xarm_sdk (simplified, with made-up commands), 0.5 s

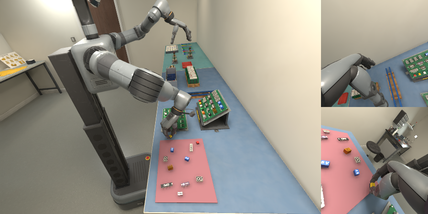R 334 -290 910, 0 0 -100, -98 -21 -1, 0, tips 16 37 123, 25 60 125, 6 44 70, -13 40 62. L 551 94 1323, 0 0 -100, -100 0 0, 96, tips 17 13 122, 29 -106 123, 6 -107 125, -18 -107 121. Base. Camera 221 -877 1509, 11 82 -56, 97 -22 -12
right.set_servo_cartesian([334.2, -290.3, 909.5, -179.7, 0.1, -77.9])
right.set_gripper_position(0)
right.move_thumb(15.7, 36.8, 123.3)
right.move_index(24.7, 59.8, 124.6)
right.move_middle(5.6, 44.0, 70.2)
right.move_ring(-13.2, 40.3, 62.1)
left.set_servo_cartesian([550.9, 94.2, 1322.6, 180.0, 0.0, -90.0])
left.set_gripper_position(850)
left.move_thumb(16.9, 12.7, 122.0)
left.move_index(29.1, -106.0, 123.5)
left.move_middle(5.6, -106.9, 124.6)
left.move_ring(-18.0, -107.0, 121.0)
base.move(0.0, 0.0, 0.0)

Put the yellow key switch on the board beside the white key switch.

right.set_servo_cartesian([356.4, -148.1, 923.9, -180.8, -0.3, -104.7])
right.move_thumb(18.7, 46.8, 120.3)
right.move_index(23.7, 48.8, 120.6)
right.move_middle(5.6, 44.0, 64.9)
right.move_ring(-13.2, 41.3, 57.9)
left.set_servo_cartesian([551.3, 94.7, 1322.3, 180.0, 0.0, -90.0])
